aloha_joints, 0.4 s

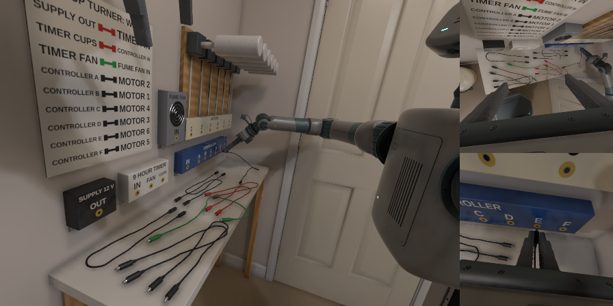R joints 78 76 -79 97 -114 48 30, 717 -564 121, 71 -2 -70, -2 -100 0, 11. L joints -32 144 58 81 150 -77 41, 594 162 514, 18 -49 -85, 0 -87 50, 128. Torso joints 655. Base. Camera 336 510 403, 31 -92 -25, -93 -34 10
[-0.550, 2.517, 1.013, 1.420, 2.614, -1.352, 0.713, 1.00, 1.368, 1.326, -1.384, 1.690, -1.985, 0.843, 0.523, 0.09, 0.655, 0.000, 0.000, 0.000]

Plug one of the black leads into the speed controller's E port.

[-0.555, 2.521, 1.013, 1.414, 2.614, -1.353, 0.710, 1.00, 1.372, 1.263, -1.377, 1.603, -1.971, 0.846, 0.486, 0.00, 0.655, 0.000, 0.000, -0.001]
